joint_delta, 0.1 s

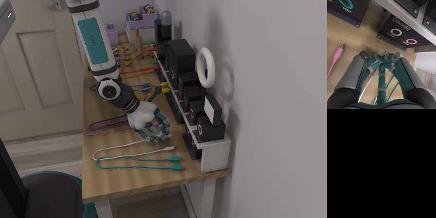R joints 24 65 106 -17 -29 113, 610 -200 45, 59 -10 -80, -41 -89 -19, 9, tips 0 -13 144, 11 -4 144, 7 10 144, -6 11 145, -12 -5 144. Torso joints 820. Base. Camera 470 -896 682, 16 78 -60, 97 -22 -2

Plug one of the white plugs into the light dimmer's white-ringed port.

R505499501482491505491t500502499i498501499m498498499r501495498l502503498 B500500500
